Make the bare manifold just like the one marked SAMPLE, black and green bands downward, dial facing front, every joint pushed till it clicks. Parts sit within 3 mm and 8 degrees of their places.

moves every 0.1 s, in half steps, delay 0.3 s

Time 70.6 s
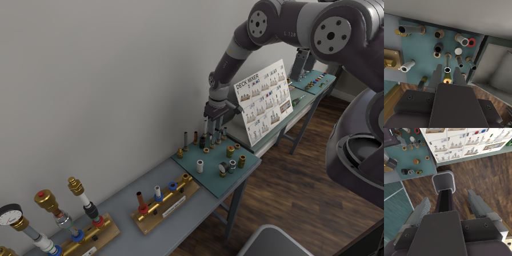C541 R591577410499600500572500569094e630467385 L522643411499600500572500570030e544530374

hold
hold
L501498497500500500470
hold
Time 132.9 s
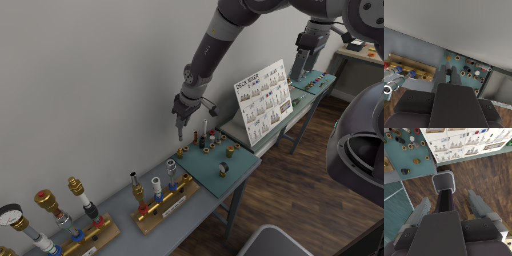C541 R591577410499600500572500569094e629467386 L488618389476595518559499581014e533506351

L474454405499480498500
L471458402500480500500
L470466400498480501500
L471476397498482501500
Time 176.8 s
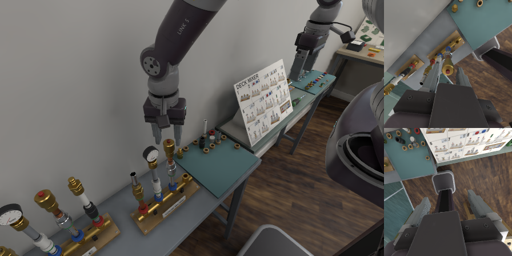C541 R591577410500600500572500569094e630467385 L483598350499600501600501490044e528492330

L554498608513478501500
L554506608513478501500
L555514605514478503500
L556518604514476503500
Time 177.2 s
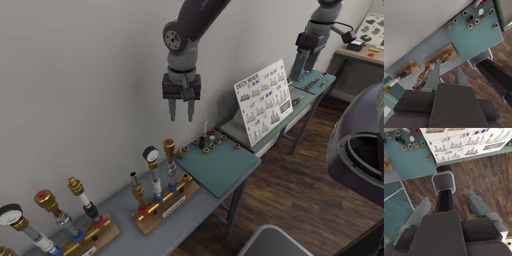C541 R591577410499600500572500569094e630467385 L492592369496600506600504502039e536487336

L555524603514476503500
L552532602514478503500
L551542600515478505500
L549548597514478503500
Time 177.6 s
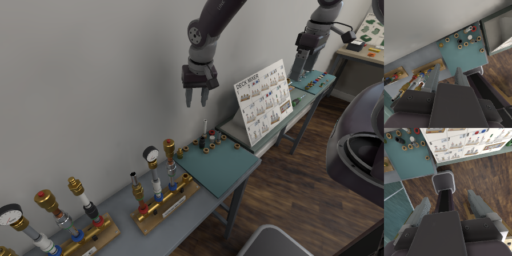C541 R591577410499600500572500569094e630467385 L503595391492599514598505520039e541489346

L546556592514478503500
L544566589517478503500
L542578578517478503500
L539586570515478505500
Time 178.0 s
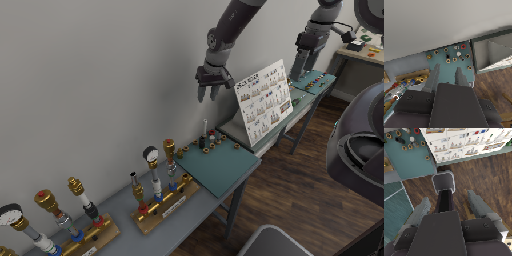C541 R591577410499600500572500569094e630467385 L513604412487597521593505535039e546496358

L531596558514478503500
L523602547514478503500
L516608532514478503500
L510608519514480503500
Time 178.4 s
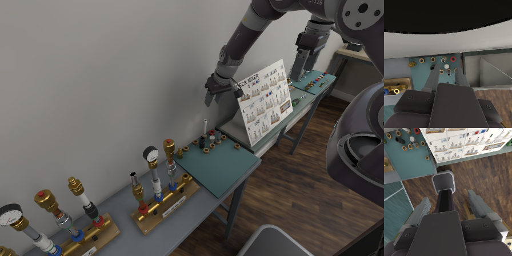C541 R591577410499600500572500569094e630467385 L520620428481594527587503550039e551511370

L505598508509488503500
L503584501
L502564499
L501550497
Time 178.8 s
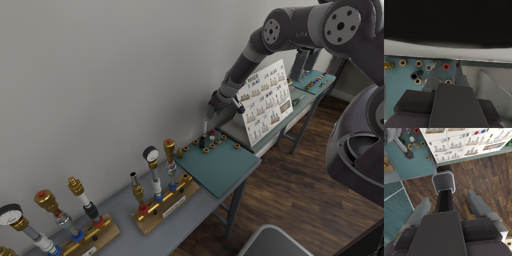C541 R591577410499600500572500569094e630467385 L523643435475592531578500562039e554533376

L501528497
hold
hold
hold
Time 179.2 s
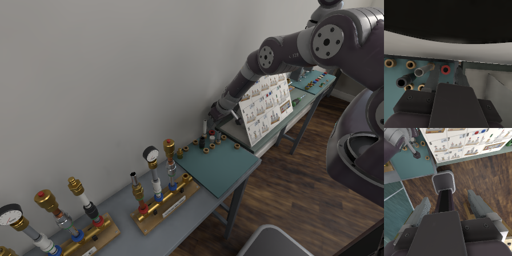C541 R591577410499600500572500569094e630467385 L523655435474591532578500563039e555548376

hold
hold
L499500498
L498500497
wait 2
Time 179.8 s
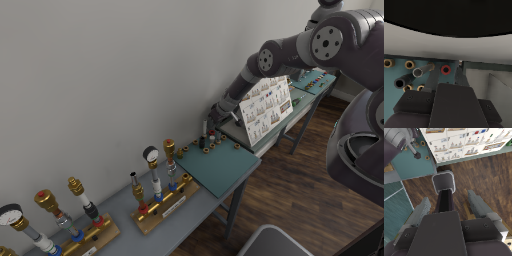C541 R591577410499600500572500569094e630467385 L523656435474591532578500563039e555550375

hold
L501514497
L499528496
L498538494
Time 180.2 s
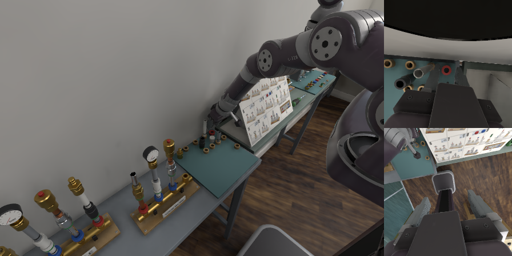C541 R591577410499600500572500569094e630467385 L523656435474591532578500563039e555550375

L498536497
L501530497
L500518500
L501508497
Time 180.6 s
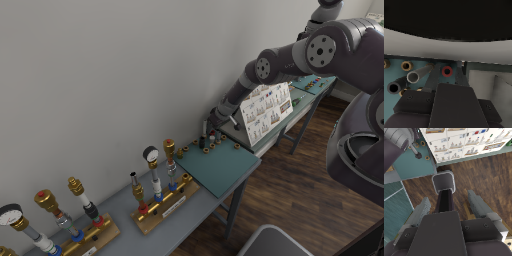C541 R591577410499600500572500569094e630467385 L522662435474591532578500563039e554555375

hold
hold
hold
L502498499500500500461
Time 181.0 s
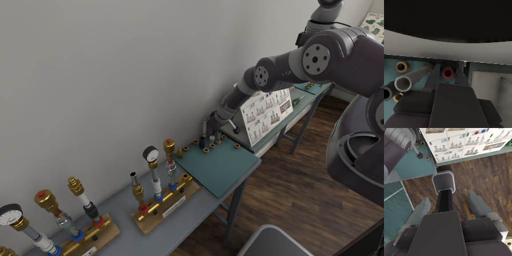C541 R591577410499600500572500569094e630467385 L522666435474591532578500563039e554560375

hold
hold
hold
hold
hold
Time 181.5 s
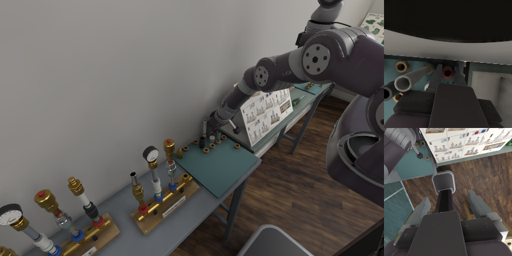C541 R591577410499600500572500569094e630467385 L522666435474591532578500563029e554560375

L501474497
L501448497
L502424499
L502414496
L499404496500498500500
L497398492499496498500
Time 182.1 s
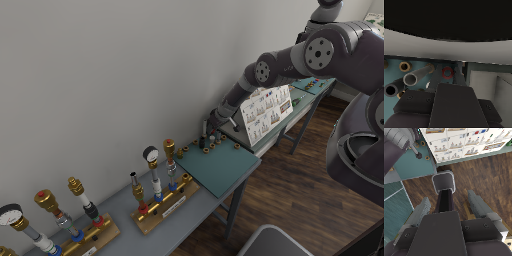C541 R591577410499600500572500569094e630467385 L522661435474591532578500563029e554555375

L493396478499490498500
L486400461499486498500
L476414437500486500500
L469432420498486501500
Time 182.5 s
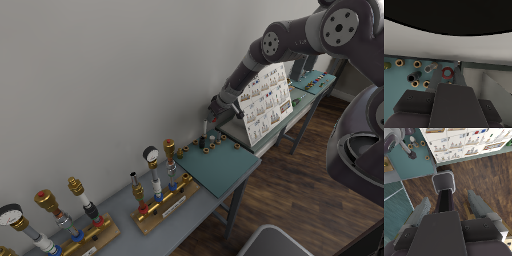C541 R591577410499600500572501569094e630467385 L522642434474591532577499564029e555537374

L464456404497484499500
L459476398497484499500
L457496394497484499500
L457508394498484501500
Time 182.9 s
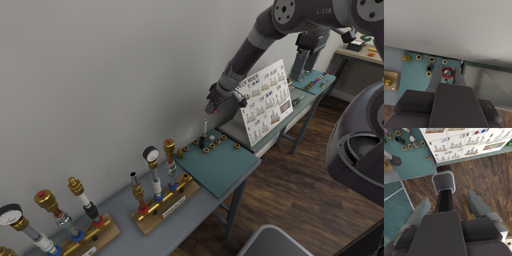C541 R591577410499600500572501569094e630467385 L518625423471591530571499571029e554519365

L458520396500484500500
L459526398500484500500
L460532399498484501500
L461538401498484501500
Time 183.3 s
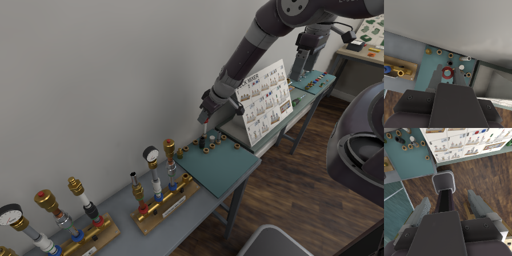C541 R591577410499600500572501569094e630467385 L509623402468591526563499578029e551514353

L464544404498486501500
L464546409498486501500
L472542428498488501500
L479534447499490503500
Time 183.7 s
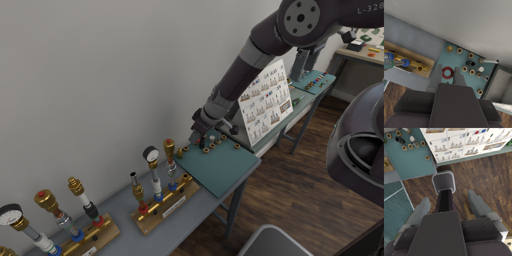C541 R591577410499600500572501569094e630467385 L500630382466591523554499584029e548519341

L481530457499492503500
L487528466501494502500
L494528476502496503500
Re498498501 L497520485e490514499
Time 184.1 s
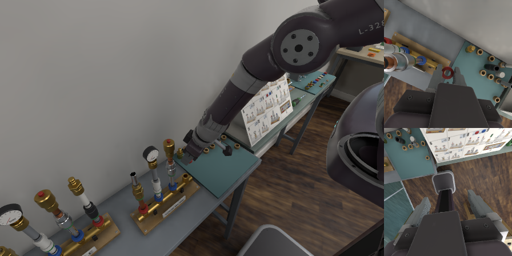C541 R591577410499600500572500569094e630467385 L494639367465592519547499588029e545527334

Le492502503
hold
hold
hold
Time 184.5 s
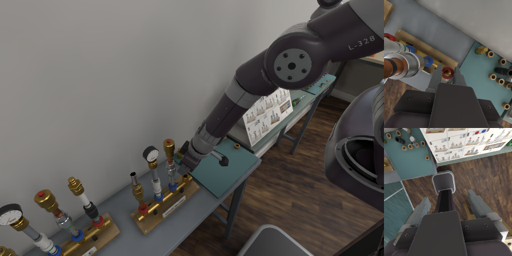C541 R591577410499600500572500569094e631468385 L492645361465592518544499590029e543532332

hold
hold
hold
hold
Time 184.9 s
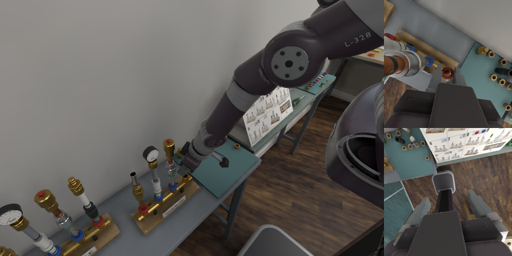C541 R591577410499600500572500569094e629467386 L492645361463591518544499590029e542531332

hold
hold
L502500499
L503512498
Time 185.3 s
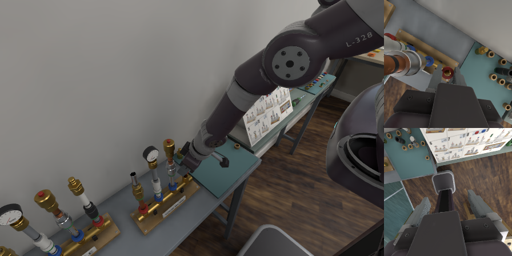C541 R591577410499600500572500569094e629467386 L492645361463591519544499590029e542531332

L505522497497500499500
L503524498
L502520499
L502514499
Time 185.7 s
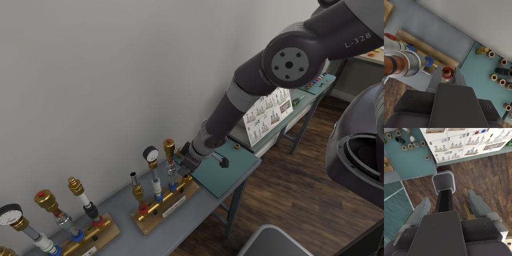C541 R591577410499600500572500569094e629467386 L492646361464591519544499590029e542533332

L502506499
L503504498
L502504499
L502506499
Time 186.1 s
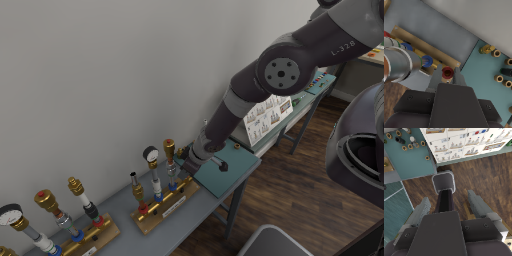C541 R591577410499600500572500569094e629467386 L492651361464592517544500590029e541536333

L502508499
hold
hold
hold
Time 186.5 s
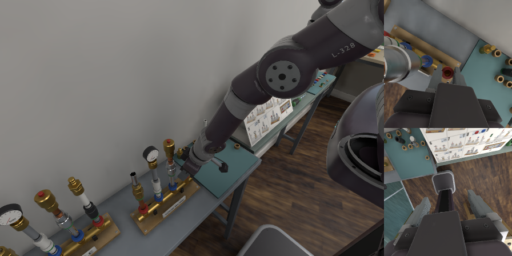C541 R591577410499600500572500569094e629467386 L492651361463591517544500590029e541537333

L503490498
L503476498
L500464500
L504466499
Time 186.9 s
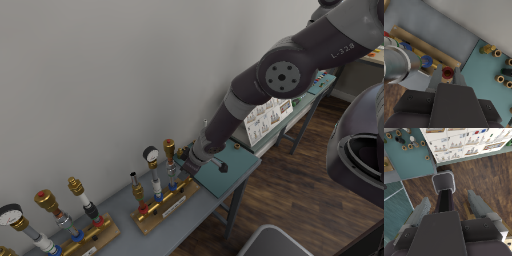C541 R591577410499600500572500569094e629467386 L492651361464591518544500590029e541537333

L504478499
L502492499
hold
hold
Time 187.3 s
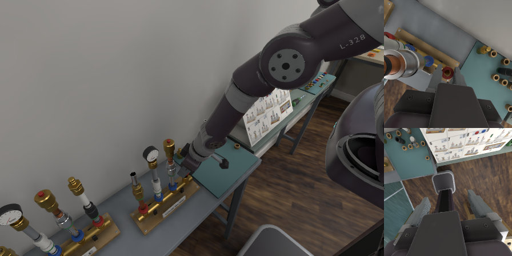C541 R591577410499600500572500569094e629467386 L492646361464592518544500590029e541532333

hold
hold
hold
hold
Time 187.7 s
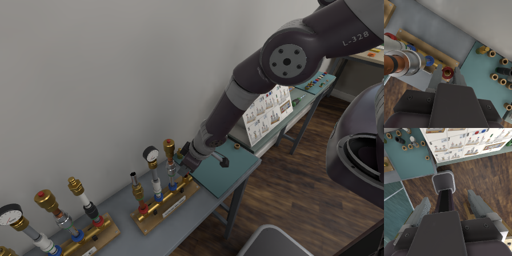C541 R591577410499600500572500569094e629467386 L492645361464592517544500590029e541531333

hold
L502510499502500499500
L503522501
L503524501
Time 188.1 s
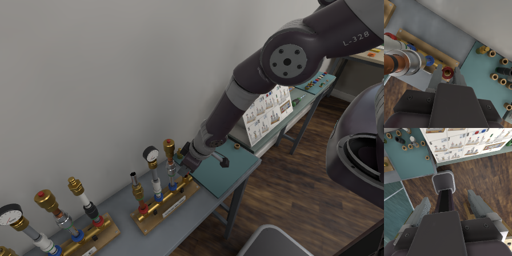C541 R591577410499600500572500569094e629467386 L492645361464592517544500590029e541531333

L502518499501500502500
L502512499
L502508499
L502504499
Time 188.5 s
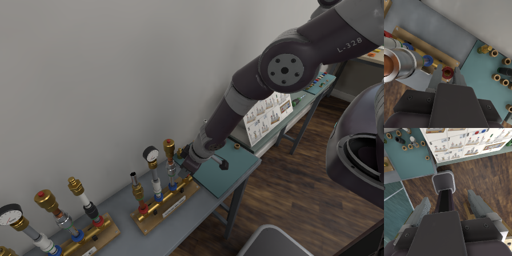C541 R591577410499600500572500569094e629467386 L492649361464592518544500590029e541535333

L503504498
L502504499
L502504499
hold
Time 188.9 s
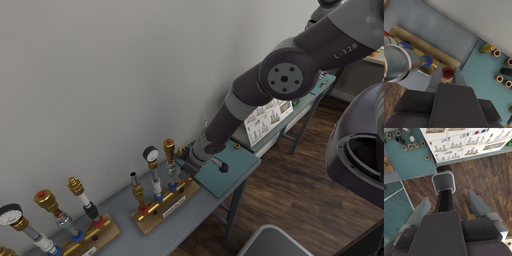C541 R591577410499600500572500569094e629467386 L492651361464591518544499590029e542538332

hold
hold
L502512499
L502524499
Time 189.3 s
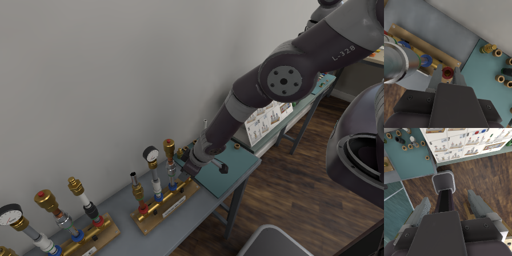C541 R591577410499600500572500569094e629467386 L492652361464591518544499590029e542539332

L500520500
hold
hold
hold
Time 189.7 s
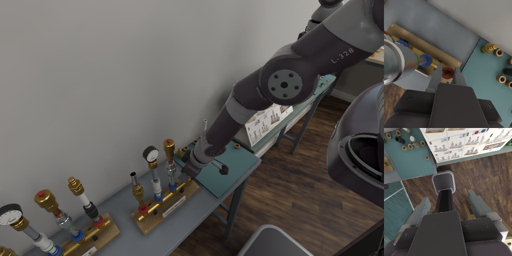C541 R592577410499600500572501569094e629467386 L492654361463591519544500590029e542540332

L502508499
L502500499
L502496499
L500494500
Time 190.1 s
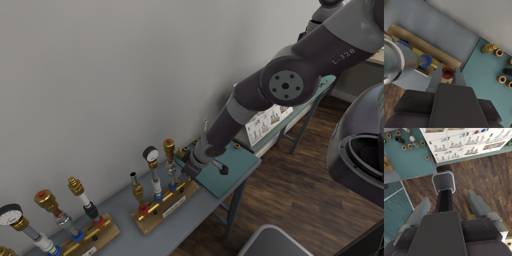C541 R592577410499600500572501569094e629467386 L492654361463591519544500590029e542541332

hold
hold
hold
hold
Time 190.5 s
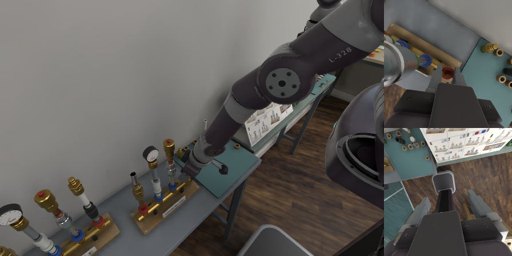C541 R591577410499600500572500569094e629467386 L492654361464592518544500590029e542540332

L500494500501500502513
hold
hold
hold
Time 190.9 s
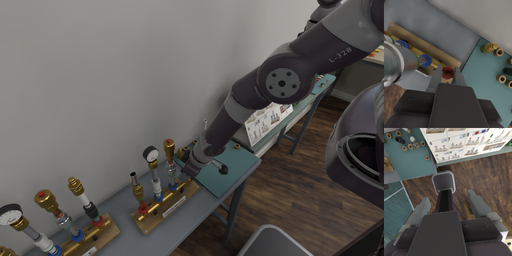C541 R591577410499600500572500569094e629467386 L492654361464592518544499590029e542540332

L503486498
L503462498
L514446515499502498500
L534446545496508493500
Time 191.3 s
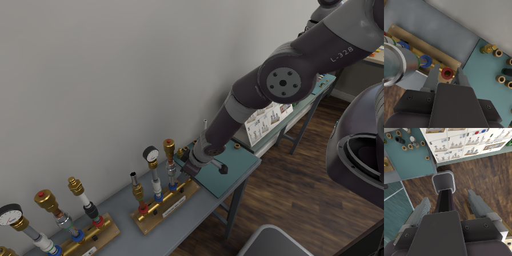C541 R591577410499600500572500569094e629467386 L492653361464591518544500590042e542539332

L554458572493512490488
L564472587492516488500
L567484592490518488500
L566490593490518488500
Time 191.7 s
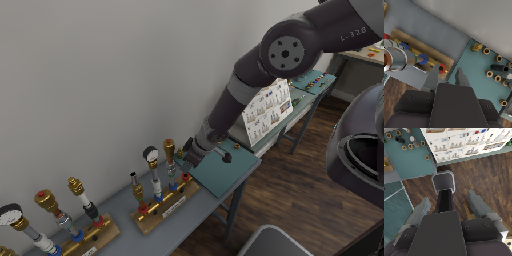C541 R591577410499600500572500569094e629467386 L496643366466592518547500588042e541529336

L562494584492516488500
L554498568495512489500
L544500557496510491500
L538500551496510493500
